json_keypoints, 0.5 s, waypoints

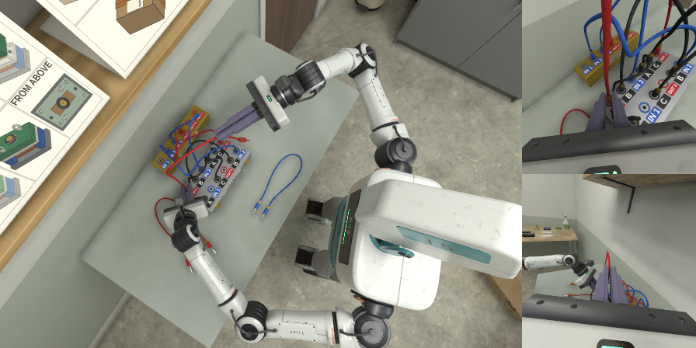R 536 -136 409, 71 65 -27, 68 -74 0, 5. L 674 -11 102, 37 -59 -72, -84 -54 1, 13. Base. Camera 371 91 1085, 6 -22 -97, -97 -24 0
{"right": {"points": [451.2, -214.4, 441.6, 528.1, -127.4, 408.9, 544.7, -145.5, 409.0]}, "left": {"points": [629.3, 60.5, 187.7, 659.5, -19.6, 102.0, 687.7, -1.8, 101.7]}, "base": [0.0, 0.0, 0.000]}

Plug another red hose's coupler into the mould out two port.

{"right": {"points": [454.7, -214.4, 440.7, 532.9, -128.9, 407.9, 546.6, -143.8, 407.9]}, "left": {"points": [629.6, 58.7, 191.5, 665.2, -17.1, 105.0, 682.1, -6.4, 104.9]}}
